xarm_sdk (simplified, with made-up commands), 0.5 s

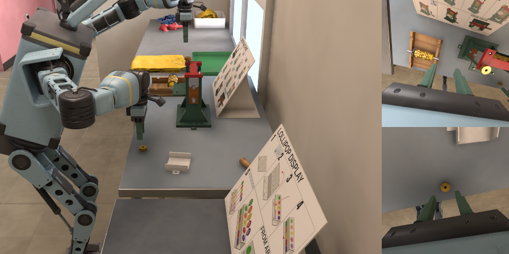R 347 -320 75, 0 -1 -100, -16 -99 1, 46. L 591 154 302, 0 0 -100, -13 -99 0, 42. Base. Camera 315 -1651 762, 15 88 -45, 99 -16 0
right.set_servo_cartesian([347.3, -320.1, 74.6, 179.3, -0.1, -9.4])
right.set_gripper_position(355)
left.set_servo_cartesian([591.5, 154.3, 302.1, -179.8, -0.2, -7.3])
left.set_gripper_position(328)
base.move(0.0, 0.0, 0.0)

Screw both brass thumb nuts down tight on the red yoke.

right.set_servo_cartesian([353.3, -322.9, 17.3, 179.4, 0.0, -9.4])
right.set_gripper_position(169)
left.set_servo_cartesian([584.5, 66.9, 309.6, -180.3, -0.2, 15.7])
